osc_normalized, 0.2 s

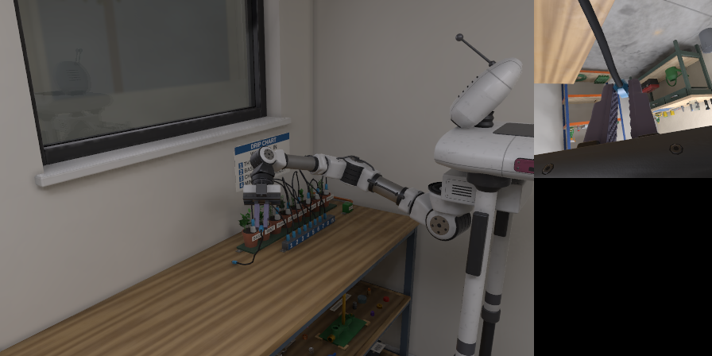R 640 422 1163, -41 58 -70, -81 -59 -1, 13. Base. Camera -129 1343 1660, 60 -75 -28, -78 -62 -3

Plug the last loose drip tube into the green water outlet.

[-0.004, -0.125, -0.026, -0.044, -0.035, 0.031, 1.00, 0.000, 0.000, 0.000]
